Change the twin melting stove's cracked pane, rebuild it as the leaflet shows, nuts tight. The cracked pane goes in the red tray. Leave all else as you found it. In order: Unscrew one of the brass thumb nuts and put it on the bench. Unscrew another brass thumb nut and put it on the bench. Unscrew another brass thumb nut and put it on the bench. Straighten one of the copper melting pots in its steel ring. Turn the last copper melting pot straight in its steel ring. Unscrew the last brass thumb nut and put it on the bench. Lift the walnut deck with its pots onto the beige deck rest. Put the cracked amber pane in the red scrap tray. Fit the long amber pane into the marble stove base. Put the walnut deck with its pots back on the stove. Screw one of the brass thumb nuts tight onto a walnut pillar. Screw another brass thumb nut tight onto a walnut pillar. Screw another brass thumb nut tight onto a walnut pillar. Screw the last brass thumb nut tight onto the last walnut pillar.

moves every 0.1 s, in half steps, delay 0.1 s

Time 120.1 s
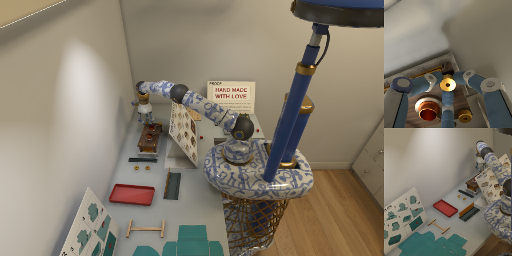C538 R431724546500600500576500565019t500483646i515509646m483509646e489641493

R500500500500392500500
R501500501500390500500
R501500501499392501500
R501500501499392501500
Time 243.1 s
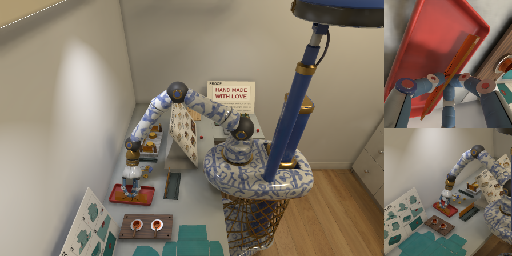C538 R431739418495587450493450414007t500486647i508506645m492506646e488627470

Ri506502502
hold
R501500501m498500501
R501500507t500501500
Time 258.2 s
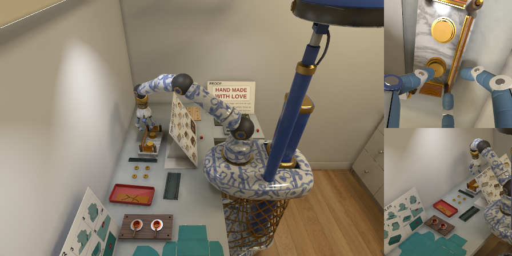C538 R435716527500600504407499538049t500466647i528516647m472516647e493621479

R529486530504528502500t500482500i517509500m483509500
R519492518503516500500t500482500i517509500m483509500
R508496509500508500500t500482500i517510500m483510500
Rt500482500i516510500m484510500
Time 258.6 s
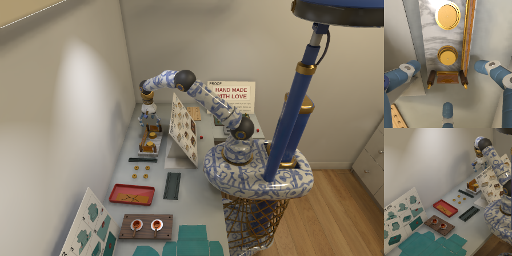C538 R441713533500600506416496554094t500444647i547527647m453527647e496617479

R500500500t500485500i516510499m484510499
Rt500485500i516509499m484509499
hold
Rt500493501
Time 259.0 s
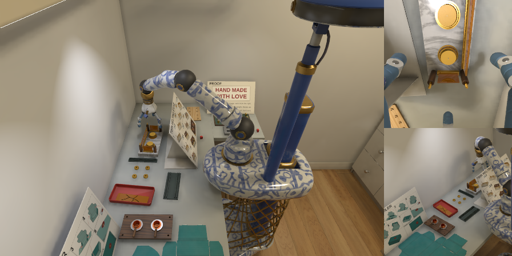C538 R441713533500600506416497555138t500424647i567539647m433539647e496617480

Rt500495500m498501500
hold
R501500486500504500500t500499499
R501500462500510500500
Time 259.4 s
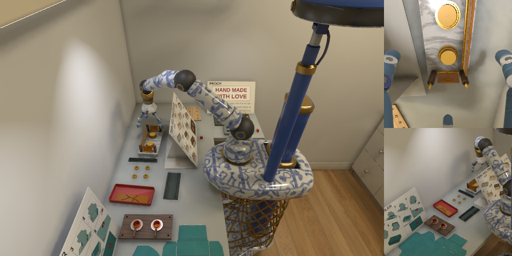C538 R441713533500600506417497555142t500418647i571541646m429541646e496617480

R501498435501516499500
R501498408501522499500
R502498394500528500500
R504498393500528500500
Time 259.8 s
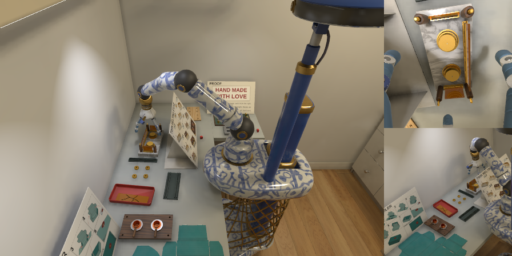C538 R441713516501600507425496566142t500418646i571541646m429541646e497613470

R504498393499528499500
R502500391499528499500
R501498392500528500500
R502498394500528500500e513494433
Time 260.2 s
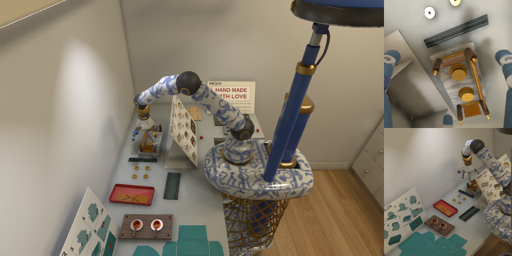C538 R442713492502600506442496581142t500418646i571541646m429541646e500608455

R502498394499528499500
R504500393499528499500
R504500393499528499500
R506500393500528500500
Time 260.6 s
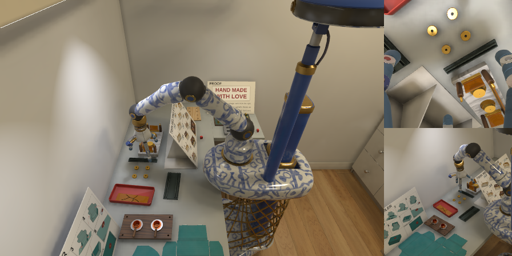C538 R442713468503600505461496592142t500418646i571541646m429541646e503606441

R513500395500528500500
R523500397499528499500
R529500397499528499500
R532500397500528500500
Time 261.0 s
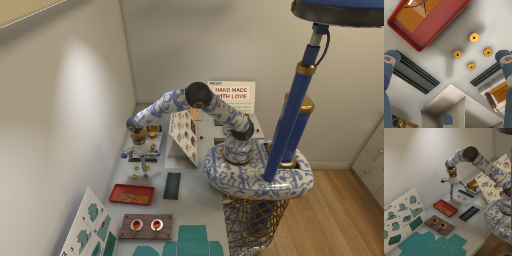C538 R446713445505600504482497598142t500418646i571541646m429541646e508606429

R532500397500526500500
R533500399500526500500
R532500400500528500500e536506450
R533500399499528499500
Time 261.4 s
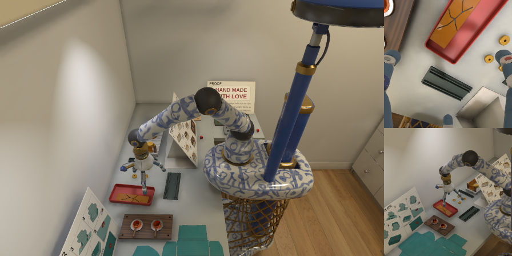C538 R453713422505600504503496600142t500418646i571541646m429541646e516605418

R533500399499528499500
R532500400500528500500
R532500397499528501500
R532500397499528501500
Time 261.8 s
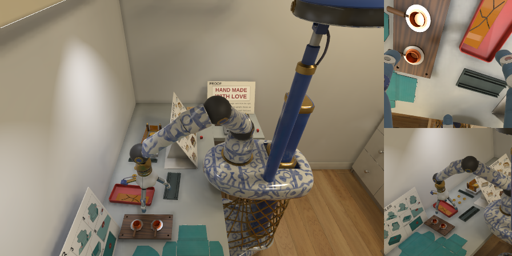C538 R460713399506600503525496597142t500418646i571541646m429541646e524607408

R528514411499528499500
R522540435499528499500
R512548460500524500500
R507540483499516501500
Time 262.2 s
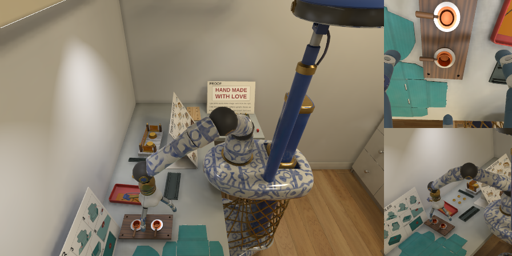C538 R466719381506600501545496589142t500418646i571541646m429541646e528613400

R501526499499508501500
hold
hold
hold
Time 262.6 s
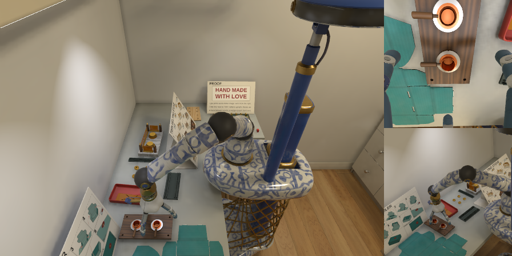C538 R466723380506600501550496587142t500418646i571541646m429541646e528616397

R500522500
R499548501
R499560501499500499500
R500562503
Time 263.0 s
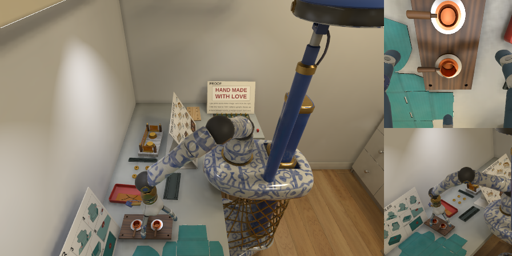C538 R466730380506600501550496587142t500418646i571541646m429541646e526619396

R500554500e488532487
R500540500e492526488
R500530500
R499524501
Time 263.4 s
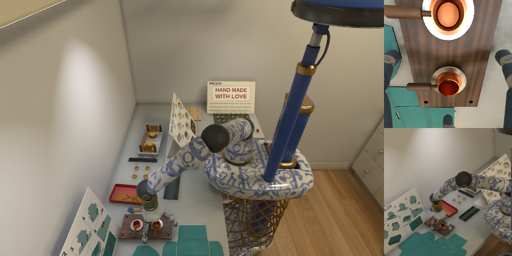C538 R466741380507600500550496587142t500418646i571541646m429541646e523626393

R500514500
hold
hold
hold
